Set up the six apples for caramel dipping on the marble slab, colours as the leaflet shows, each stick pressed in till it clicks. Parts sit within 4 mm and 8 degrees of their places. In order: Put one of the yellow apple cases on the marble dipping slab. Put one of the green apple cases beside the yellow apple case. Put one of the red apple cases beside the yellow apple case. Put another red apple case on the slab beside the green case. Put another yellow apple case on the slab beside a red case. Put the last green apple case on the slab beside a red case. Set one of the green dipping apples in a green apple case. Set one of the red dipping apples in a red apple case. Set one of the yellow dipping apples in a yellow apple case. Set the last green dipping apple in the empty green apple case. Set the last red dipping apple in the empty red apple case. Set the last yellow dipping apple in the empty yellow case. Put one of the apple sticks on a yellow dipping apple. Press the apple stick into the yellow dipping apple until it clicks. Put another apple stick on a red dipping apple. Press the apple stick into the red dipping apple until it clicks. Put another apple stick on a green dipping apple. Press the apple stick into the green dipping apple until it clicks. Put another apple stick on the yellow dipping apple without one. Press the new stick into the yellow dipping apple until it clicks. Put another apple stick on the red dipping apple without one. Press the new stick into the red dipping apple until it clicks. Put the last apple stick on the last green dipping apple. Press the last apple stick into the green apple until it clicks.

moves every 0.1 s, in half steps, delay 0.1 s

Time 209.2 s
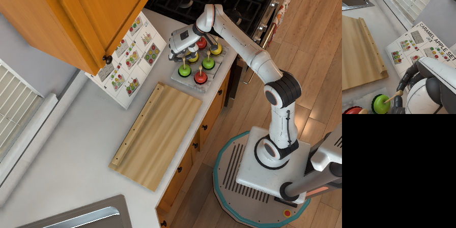C569 R488832443500600500401500485001t525550654i527578656m509565589r486561579l469559572e576761366

R501504498t499500500i500501500
Rt500499500i500501500
Rt500498500i500502500
Rt500497500i500502500
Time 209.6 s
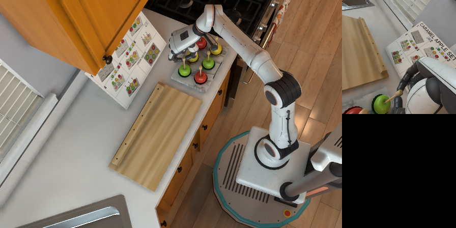C569 R488832443500600500401500485003t524548654i526580656m509565589r486561579l469559572e576761366

R503494499t500494500i499507500m500499503r500499502l500499502
R503470499t500494500i499509500m500499508
R505448498t500497500m500499508r500497508l500499506
R527456501i499503500m500500509r500498505l501499504
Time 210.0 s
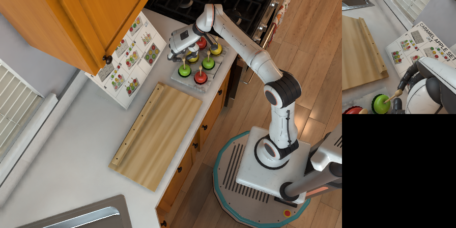C569 R488830443500600500401500485011t524543654i526587656m509563592r486560581l469558574e576761366

R546482504t500501500i499501500m499499508r500496506l501498508
R535504503m499499507r500498505
R512516499l501499505
R501524498m500500502r500500503
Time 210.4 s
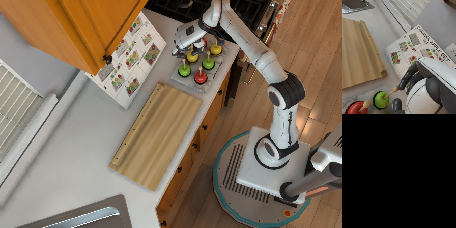C569 R495825444499600500401499485012t524542654i525591656m509562604r486556590l469556583e579760364

R500526500r500501502l501500502
R500532500r500501502
R500534500i499504504r500501502
R498526499
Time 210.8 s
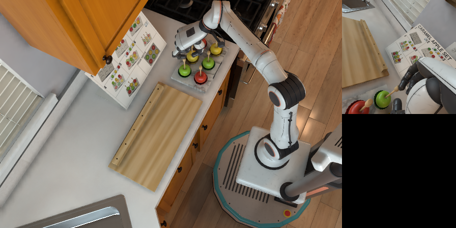C569 R494829444499600500401499485011t524543654i525588654m509562605r486557593l470556585e578760365

Ri498505505
hold
Ri498506506
R502512501t500497501i498510506
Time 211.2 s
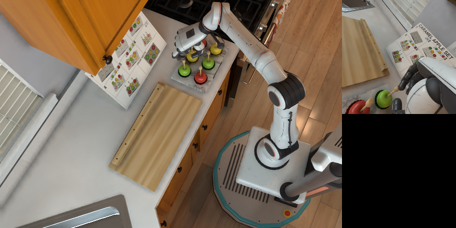C569 R494830444499600499401499485011t524543654i525588654m509562605r486557594l470556585e578760365

R502502501t499491501i497517505
R503488499t498487506i495524509
R504458497t496486514i495531518
R510430494t498487518i498524519
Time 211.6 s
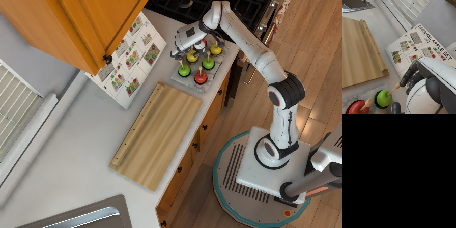C569 R494827444499600499401499485032t523532659i521609663m509562605r486557594l470556585e578760364

R527416483t502492514i501502511
R546422473t502497507i502489503
R555432468i501488500
R558440468t501500500
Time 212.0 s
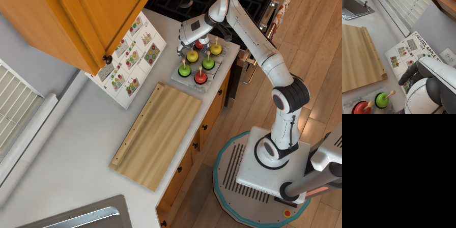C569 R501811440499600500401499485046t523522676i521616678m509562605r486557594l470556585e581759360

R544460473t499498501
R529476484
R513490493t498499500
hold
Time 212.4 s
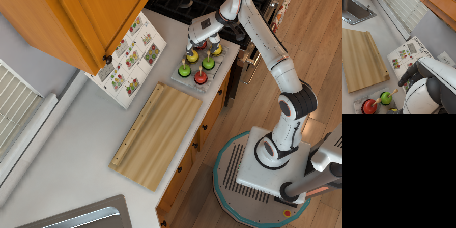C569 R510802436499600500401499485046t522520677i521613678m509562605r486557594l470556585e586757353

hold
hold
hold
hold
